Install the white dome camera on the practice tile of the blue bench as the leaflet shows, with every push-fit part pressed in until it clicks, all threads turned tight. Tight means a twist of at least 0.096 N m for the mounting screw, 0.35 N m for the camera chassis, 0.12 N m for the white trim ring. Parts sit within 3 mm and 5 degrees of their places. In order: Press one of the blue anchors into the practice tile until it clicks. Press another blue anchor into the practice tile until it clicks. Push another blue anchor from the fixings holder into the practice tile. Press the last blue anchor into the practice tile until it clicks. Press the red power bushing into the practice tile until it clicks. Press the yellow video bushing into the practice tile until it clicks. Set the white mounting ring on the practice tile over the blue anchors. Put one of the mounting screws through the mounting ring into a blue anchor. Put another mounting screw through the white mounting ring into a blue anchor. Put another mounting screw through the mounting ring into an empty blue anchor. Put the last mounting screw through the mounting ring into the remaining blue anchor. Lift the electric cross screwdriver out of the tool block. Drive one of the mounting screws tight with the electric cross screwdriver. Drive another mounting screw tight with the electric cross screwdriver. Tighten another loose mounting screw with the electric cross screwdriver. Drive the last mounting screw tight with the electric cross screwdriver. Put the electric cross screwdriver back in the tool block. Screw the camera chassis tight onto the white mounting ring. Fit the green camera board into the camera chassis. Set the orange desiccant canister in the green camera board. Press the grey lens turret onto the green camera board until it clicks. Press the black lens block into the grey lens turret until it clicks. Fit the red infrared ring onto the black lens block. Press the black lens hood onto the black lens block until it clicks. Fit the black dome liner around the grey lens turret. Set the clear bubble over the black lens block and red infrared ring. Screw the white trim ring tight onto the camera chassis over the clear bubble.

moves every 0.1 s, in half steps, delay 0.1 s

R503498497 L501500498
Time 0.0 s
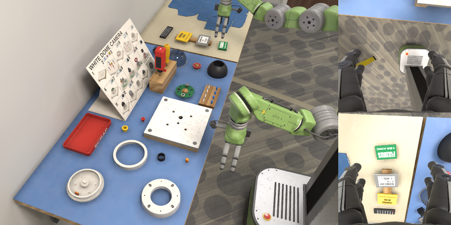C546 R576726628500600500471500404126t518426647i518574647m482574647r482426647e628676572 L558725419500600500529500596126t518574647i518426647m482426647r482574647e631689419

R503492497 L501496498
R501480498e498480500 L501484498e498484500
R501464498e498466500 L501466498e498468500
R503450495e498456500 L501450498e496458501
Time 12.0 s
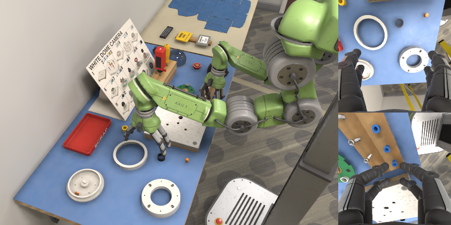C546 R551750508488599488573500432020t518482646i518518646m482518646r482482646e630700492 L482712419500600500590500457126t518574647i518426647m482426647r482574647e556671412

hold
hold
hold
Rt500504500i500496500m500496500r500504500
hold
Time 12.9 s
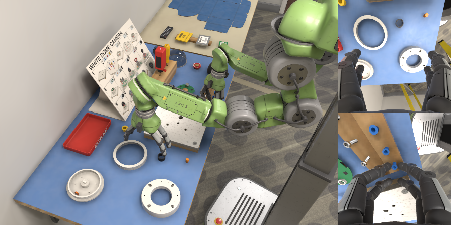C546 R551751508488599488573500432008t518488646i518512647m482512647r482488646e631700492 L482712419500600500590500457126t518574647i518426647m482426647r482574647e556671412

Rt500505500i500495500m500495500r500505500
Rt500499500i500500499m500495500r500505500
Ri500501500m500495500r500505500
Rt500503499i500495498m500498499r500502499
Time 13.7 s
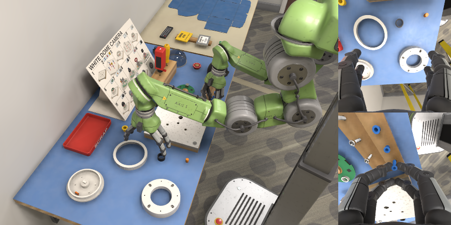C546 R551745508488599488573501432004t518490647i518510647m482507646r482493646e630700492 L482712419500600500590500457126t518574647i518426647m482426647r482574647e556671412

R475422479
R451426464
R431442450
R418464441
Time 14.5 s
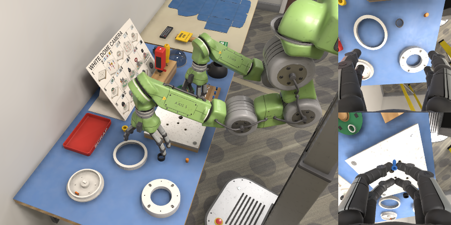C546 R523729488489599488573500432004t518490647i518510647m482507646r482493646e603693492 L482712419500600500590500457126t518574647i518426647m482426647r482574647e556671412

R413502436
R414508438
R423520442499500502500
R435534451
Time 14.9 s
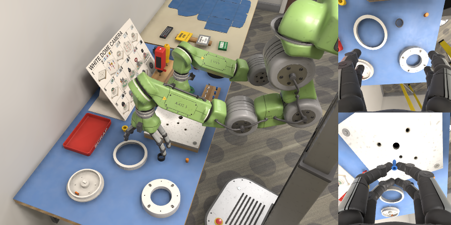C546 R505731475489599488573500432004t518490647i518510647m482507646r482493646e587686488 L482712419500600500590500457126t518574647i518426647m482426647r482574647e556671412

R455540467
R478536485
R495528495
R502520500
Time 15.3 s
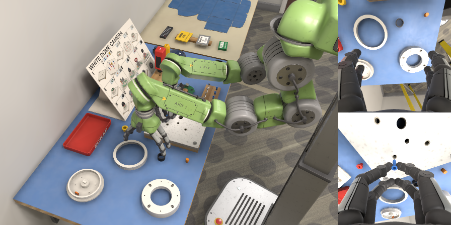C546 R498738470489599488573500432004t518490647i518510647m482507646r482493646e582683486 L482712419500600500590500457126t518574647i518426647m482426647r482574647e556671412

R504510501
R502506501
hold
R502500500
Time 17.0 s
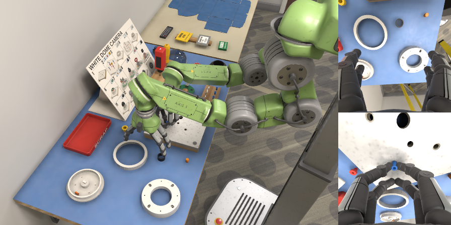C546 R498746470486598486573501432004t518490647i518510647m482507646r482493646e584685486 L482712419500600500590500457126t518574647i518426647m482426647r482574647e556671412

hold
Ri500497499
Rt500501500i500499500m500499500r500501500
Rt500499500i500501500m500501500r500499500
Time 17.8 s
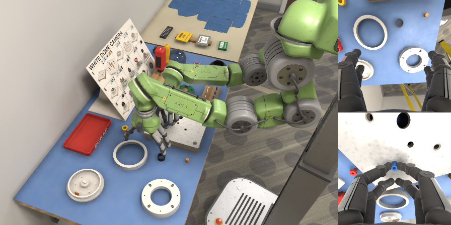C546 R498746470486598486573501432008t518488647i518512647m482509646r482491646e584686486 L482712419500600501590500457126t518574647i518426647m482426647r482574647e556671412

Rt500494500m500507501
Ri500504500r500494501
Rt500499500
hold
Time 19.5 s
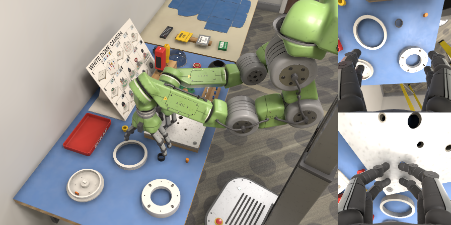C546 R495747472487599501573511432015t518483647i518515644m482516646r482484647e579682483 L483712419500600501590500457126t518574647i518426647m482426647r482574647e556671412

hold
R508492506t500498499i500507505m500502500r500498500
R516466509i500508505
R534452521t500499500i500508504
R551456533500496500500i500500499
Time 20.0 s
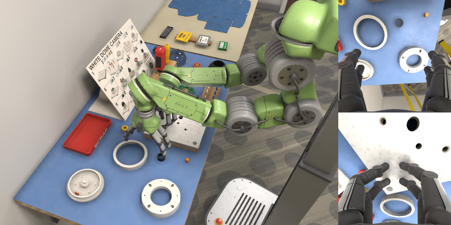C546 R496743473487599501573511433023t518482646i518521649m482518646r482482647e583684484 L482713419501600501590500457126t518574647i518426647m482426647r482574647e556671412

R557472534501484498500i500497498
R552482531501472496500
R553490535501466496500
R561494541503464493500i500499499
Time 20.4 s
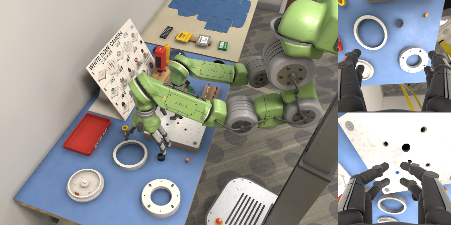C546 R507738480488599500582510443021t518482647i518519647m482518646r482482647e592689487 L483712419500600501590500457126t518574647i518426647m482426647r482574647e556671412

R571496551503462493500
R581496557503462493500
R590496559503462493500
R592494561503464493500
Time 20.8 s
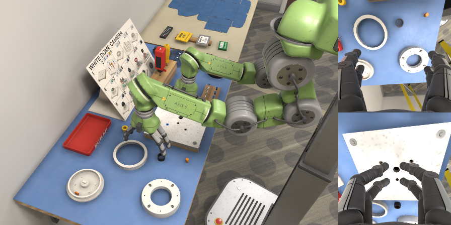C546 R522737491492600499594508466020t518482647i518518647m482518646r482482647e604693491 L482712419500600501590500457126t518574647i518426647m482426647r482574647e556671412

R590496559503464493500
R585496558503462493500
R578498552503462493500
R566500546503464493500
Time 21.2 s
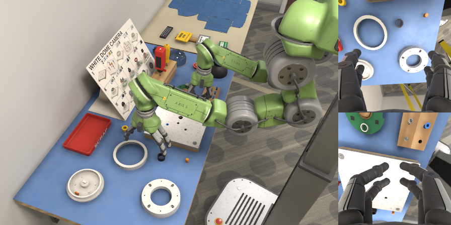C546 R540736503495600499600504492020t518482647i518518647m482518646r482482647e617695493 L483712419500600501590500457126t518574647i518426647m482426647r482574647e556671412

R556504536503464493500
R548506532503466493500
R551514533501478496500
R553524535
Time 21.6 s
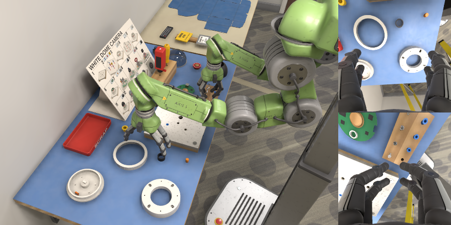C546 R550737510500600500599501517020t518482647i518518647m482518646r482482647e625694493 L482712419500600501590500457126t518574647i518426647m482426647r482574647e556671412

R541534525
R522536513
R510524506
hold
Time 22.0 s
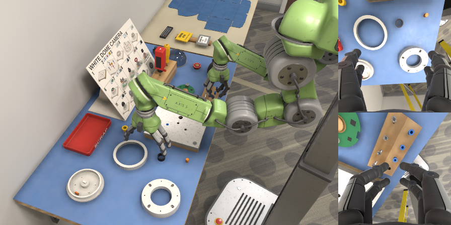C546 R557744515500600499598500518020t518482647i518518647m482518646r482482647e629696492 L483712419500600500590500457126t518574647i518426647m482426647r482574647e556671412

hold
hold
R501516498
R500532498502500501500
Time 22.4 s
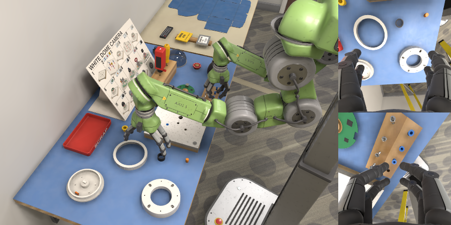C546 R557744515500600500598500518020t518482647i518518647m482518646r482482647e630697492 L482712419500600500590500457126t518574647i518426647m482426647r482574647e556671412

R500536498
R500528500
R502518500
hold
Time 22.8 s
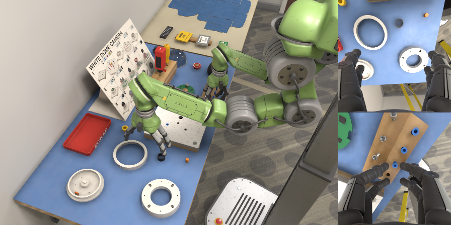C546 R557752515500600501598500518020t518482647i518518647m482518646r482482647e630698492 L482712419500600500590500457126t518574647i518426647m482426647r482574647e556671412

hold
hold
Rt500505500i500495500m500495500r500505500
hold
Rt500505500r500505500
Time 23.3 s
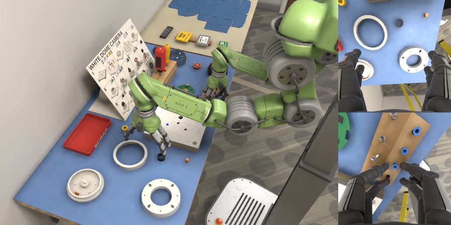C546 R557752515500600501598500518016t518484647i518516647m482517647r482483647e631698492 L483712419500600500590500457126t518574647i518426647m482426647r482574647e556671412

Rt500505500i500495500m500495500r500505500
Rt500505500i500495500m500495500r500505500
Rt500505500i500495500m500495500r500505500
Rt500500499i500500499m500495500r500505500
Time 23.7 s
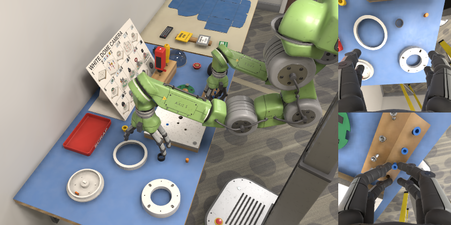C546 R557752515500600501598500518006t518490647i518512647m482511647r482489647e631698492 L482712419500600500590500457126t518574647i518426647m482426647r482574647e556671412

Rt500499499i500500499m500495500r500505500
Rm500495500r500505500
Rt500505499i500494499m500498499r500503499
R502488500r500502498
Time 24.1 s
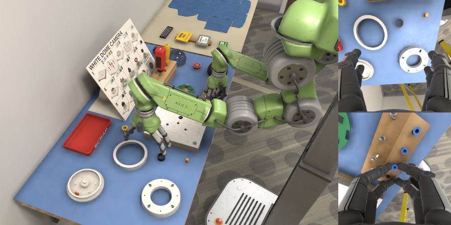C546 R557752515500600501598500518007t518489646i518512646m482507647r482493647e631698492 L482712419500600500590500457126t518574647i518426647m482426647r482574647e556671412

R502470500
R500454490
R496446472t500503499i500495498
R488448447
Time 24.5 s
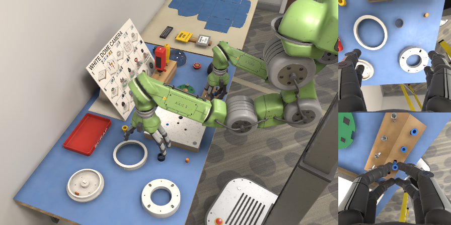C546 R557745513499600501598501518004t518491647i518511647m482507646r482493646e630696492 L482712419500600500590500457126t518574647i518426647m482426647r482574647e556671412

R482460424
R476472407
R471482402
R463486404
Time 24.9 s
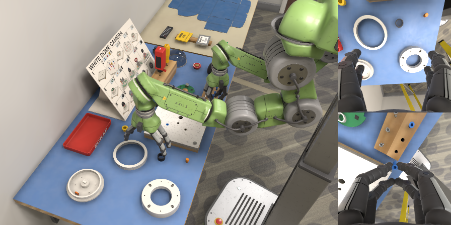C546 R552737497499600502598500518004t518491647i518511647m482507646r482493646e626695491 L483712419500600500590500457126t518574647i518426647m482426647r482574647e556671412

R454488408
R445486414
R434486421
R428488428496502501500
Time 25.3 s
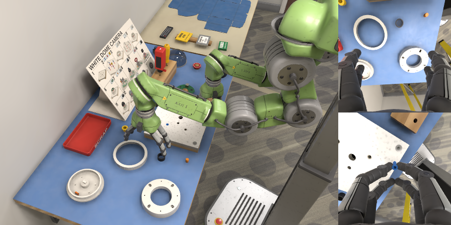C546 R542735479500600502598500518004t518491647i518511647m482507646r482493646e613693487 L482712419500600500590500457126t518574647i518426647m482426647r482574647e556671412

R423492434
R427500443498500500500
R435512451
R453520466
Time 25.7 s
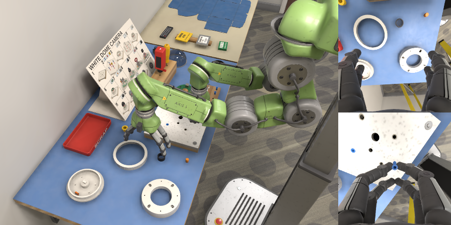C546 R526734465501600501598499518004t518491647i518511647m482507646r482493646e598689482 L482712419500600500590500457126t518574647i518426647m482426647r482574647e556671412

R476526483
R493524496
R500516500
R500508502
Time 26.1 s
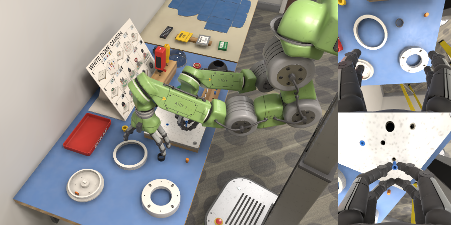C546 R521739462501600500598499518004t518491647i518511647m482507646r482493646e595689481 L482712419500600500590500457126t518574647i518426647m482426647r482574647e556671412

R502504500
R500502500
hold
hold
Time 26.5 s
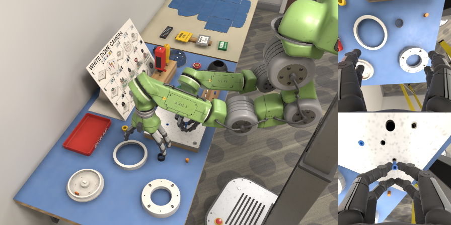C546 R521741462500600500598500518004t518491647i518511647m482507646r482493646e595689481 L482712419500600501590500457126t518574647i518426647m482426647r482574647e556671412

hold
R504502501
R502508501
R502514500500500498500
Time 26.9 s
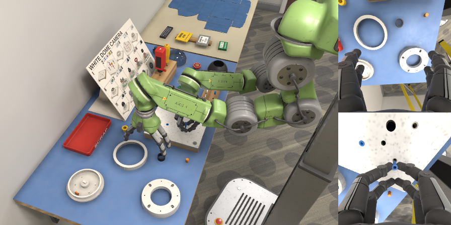C546 R521742462500600500598500518004t518491647i518511647m482507646r482493646e595689481 L482712419500600500590500457126t518574647i518426647m482426647r482574647e556671412

R502516500
R502516501
R502516501
R504514499
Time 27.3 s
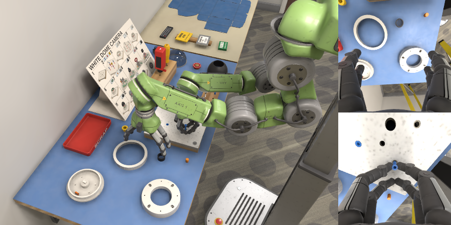C546 R521745462501600500598499518004t518491647i518511647m482507646r482493646e595689481 L482712419500600501590500457126t518574647i518426647m482426647r482574647e556671412

R504512501
hold
hold
R502498500
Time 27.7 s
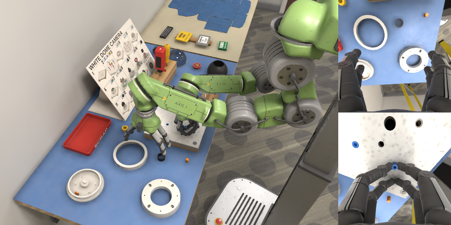C546 R521747462501600500598499518004t518491647i518511647m482507646r482493646e595690481 L482712419500600500590500457126t518574647i518426647m482426647r482574647e556671412

hold
Rt500502499i500496498
Rt500501500i500499500m500499500r500501500
Rt500499500i500501500m500501500r500499500
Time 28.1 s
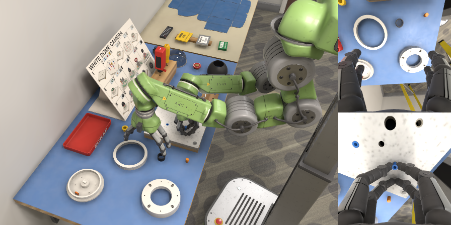C546 R521747462501600500598499518005t518490647i518511647m482507646r482493646e595690481 L482712419500600501590500457126t518574647i518426647m482426647r482574647e556671412

Rt500499500m500502500r500498500
Rt500498500i500502500m500503500r500498500
Rt500497500i500503500m500503500r500497500
Rt500494500i500506500m500507500r500493500
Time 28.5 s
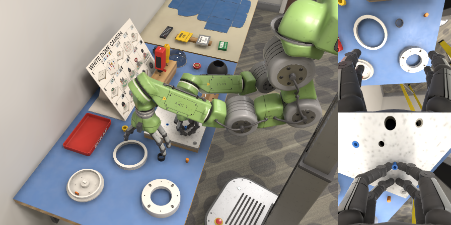C546 R521747462501600500598499518009t518488647i518513647m482510646r482491646e595690481 L482712419500600500590500457126t518574647i518426647m482426647r482574647e556671412

Ri500504499r500493500
Rm500505500
Rm500503500
hold
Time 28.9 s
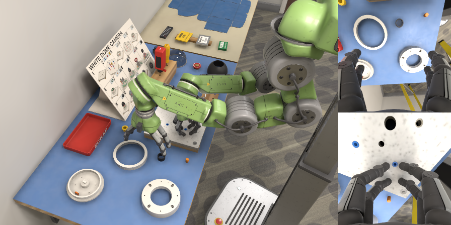C546 R521747462501600500598499518018t518483647i518517646m482516646r482484646e595690481 L482712419500600500590500457126t518574647i518426647m482426647r482574647e556671412

R500494500497500503500r500499500
R496490501495500505500
R490492500490500511500
R485498499485500514500
R488506501486502511500
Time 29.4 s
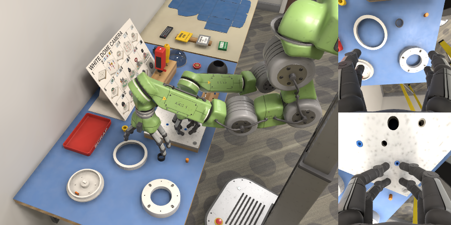C546 R519746461496600495598505518018t518483647i518517646m482516646r482484646e597691482 L482712419500600501590500457126t518574647i518426647m482426647r482574647e556671412

R494512499492500508500
R498516500
R502516501i500500501
R502520501
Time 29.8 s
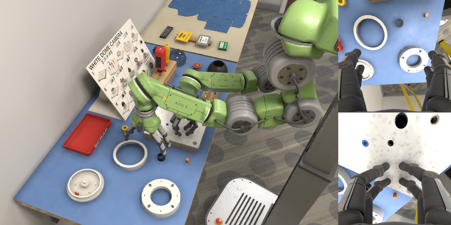C546 R517747461491599490598510517017t518483647i518516645m482516646r482484646e598692483 L483712419500600500590500457126t518574647i518426647m482426647r482574647e556671412

R502522501i500501503
Ri500502503
Ri500502504
Rt500500499i500503504
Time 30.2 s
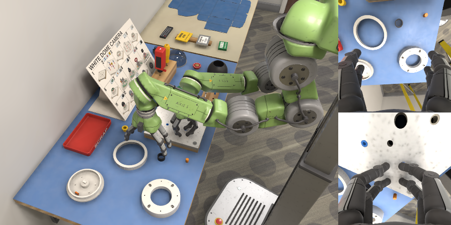C546 R517747461491599490598511517016t518483647i518515644m482516646r482484646e598692483 L483712419500600501590500457126t518574647i518426647m482426647r482574647e556671412

hold
R503514503i500504505 L501500504t500497500i500503500m500503500r500497500
R505490505498500500500 L509504521500496500500t500492500i500509500m500509500r500491500
R509464512i500505505 L518508541500494500500t500488500i500512500m500512500r500488500
R524450533i500506503 L531512563500490500500t500489500i500511500m500511500r500489500
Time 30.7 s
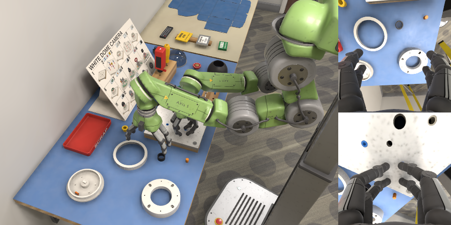C546 R518743463491599490598511517019t518483646i518518649m482516646r482484646e599692483 L485714424500600500591500459112t518564647i518436647m482436647r482564647e558671413

R539454553500502500500i500500499 L545512578500488500500t500492500i500511500m500511500r500489500
R546470555502514500500i500498497 L554514592500486500500t500494500i500511500m500511500r500489500
R540482548501526498500 L558516597500484500500t500495500i500511500m500511500r500489500
R536488549501534496500 L556520598500484500500t500495500i500511500m500511500r500489500e521506510
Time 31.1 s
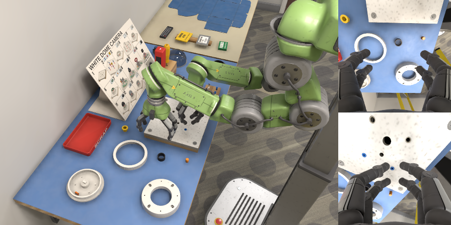C546 R525738472490599491599511507017t518483646i518517647m482516646r482484646e606694487 L494716441500600500595500468093t518557647i518447647m482447647r482553647e564671415

R539492554499538494500t500500501 L554520598502484500500t500493500i500511500m500511500r500489500e515510511
R547492569499538494500e541514517 L556522598502484500500t500492500i500511500m500511500r500489500
R558492583501538496500e549514517 L560520599502484500500t500491500i500512500m500512500r500488500
R564492590501538496500e551512517 L563520596502484500500t500491500i500512500m500512500r500488500
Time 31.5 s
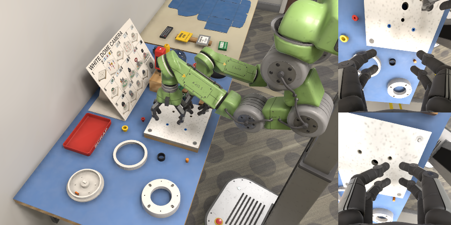C546 R534736486491599493598508480017t518483647i518517646m482516646r482484646e614696491 L505721461500600499598500479072t518548647i518460647m482460647r482540647e567673417

R566490591501538496500e548506513 L567518595502484500500t500491500i500512500m500512500r500488500
R566490591501538496500e542504511 L569520593502484500500t500492500i500512500m500512500r500488500
R564492592501538496500 L569518593502484500500t500490500i500512500m500512500r500488500
R562492590501538494500 L570520590502484500500t500488500i500512500m500512500r500488500
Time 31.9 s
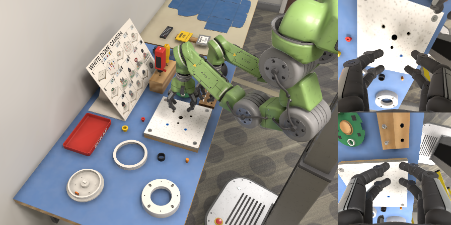C546 R548734505491599495589506455017t518483647i518517646m482516646r482484646e624698493 L519725481500600499600500491047t518537647i518474647m482474647r482526647e567672422

R562492590503538493500 L572520588502482500500t500488500i500506500m500506500r500494500
R563492592503538495500 L575520585502484500500t500487500i500505500m500505500r500495500
R564492592501538496500 L579520582502484500500t500497499i500505498m500505498r500495498
R564492590501538494500 L582518579502484500500t500488496i500520493m500520493r500480493
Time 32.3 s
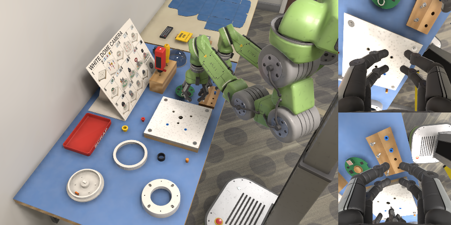C546 R560732524493600497573503432017t518483647i518517646m482516646r482484646e629697493 L534729498499600499600501503025t518523647i518482647m482482647r482518647e568671429

R564490590501538494500 L584520579501482498500t500496500i500501500m500501500r500499500
R563492592501538496500 L582522577501480498500t500492498i500508497m500508497r500492497
R563492592503538495500 L579526574502478500500t500486495i500514493m500514493r500486493
R564492590503538493500 L571534568504484499500t500500501i500493502m500493502r500507502
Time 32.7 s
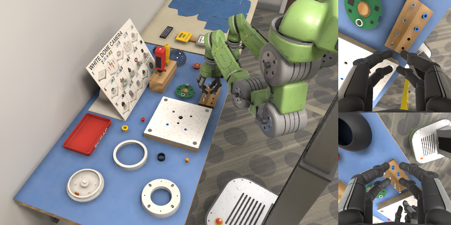C546 R573731544495600498552501415017t518483647i518517646m482516646r482484646e629695495 L551734515500600499599501517005t518514644i518493643m482493643r482507643e569670440

R564490590501538494500 L560540556504492499500
R564490590501538496500 L539544534e507518529
R562488590503538495500 L518540516
R556488581503534495500 L505526503
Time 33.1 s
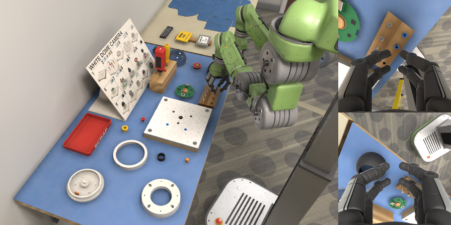C546 R587729562497600499527500404017t518483647i518517646m482516646r482484646e627693502 L560743523500600499598500520018t518517647i518483646m482483646r482517646e571673447

R549490571501530496500 Lt500501500
R542492556501524496500
R533494544501518496500
R518494525501510498500
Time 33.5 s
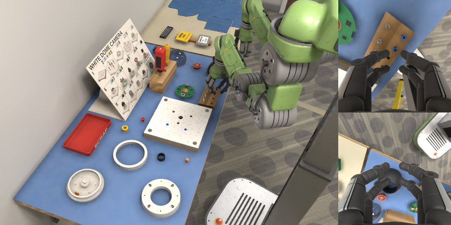C546 R595728575499600499510499400017t518483647i518517646m482516646r482484646e625691510 L560744523500600500598500520020t518518647i518482647m482482647r482518647e571673447

hold
R501498498502502500500
hold
hold
